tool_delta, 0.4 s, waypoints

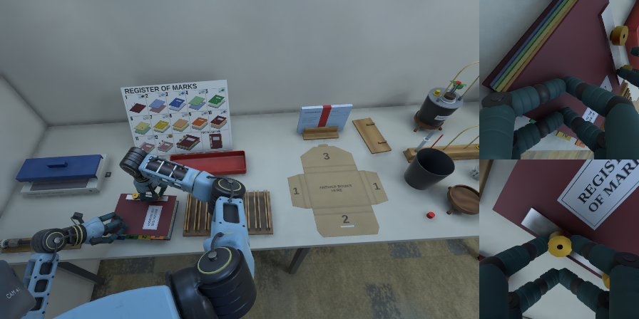R -347 841 462, -5 100 6, -82 -1 -57, 16, tips 18 -15 130, 19 17 131, -19 5 127, -19 -5 126. L -446 856 342, 48 73 49, 52 -68 52, 0, tips 19 9 130, 19 -2 123, -19 -3 122, -19 7 130. Base. Camera 909, -3 81 58, 100 3 0

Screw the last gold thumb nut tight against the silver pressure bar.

R508485499511500624485t500523489i500464479m500477485r500523486 L499497504498499500500t500483489i500515489m500515489r500476481 B500500500
